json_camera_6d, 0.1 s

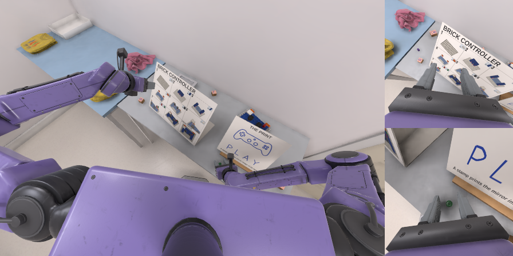R 151 189 733, -10 -16 98, 98 -16 7, 41. L -202 -189 578, 17 -25 95, 97 23 -11, 58. Base. Head 8 64. Camera 767, 0 -44 -90
{"right": {"position": [0.151, 0.189, 0.733], "rotation": [-0.148, -0.974, -0.171, 0.984, -0.162, 0.072], "gripper": 0.041}, "left": {"position": [-0.202, -0.189, 0.578], "rotation": [0.192, -0.939, -0.285, 0.966, 0.231, -0.112], "gripper": 0.058}, "base": [0.000, 0.000, 0.000], "head": [0.141, 1.118]}

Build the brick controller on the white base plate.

{"right": {"position": [0.151, 0.190, 0.732], "rotation": [-0.148, -0.974, -0.170, 0.984, -0.162, 0.072], "gripper": 0.001}, "left": {"position": [-0.202, -0.189, 0.578], "rotation": [0.192, -0.939, -0.285, 0.966, 0.231, -0.112], "gripper": 0.058}, "base": [0.000, 0.000, 0.000], "head": [0.141, 1.118]}
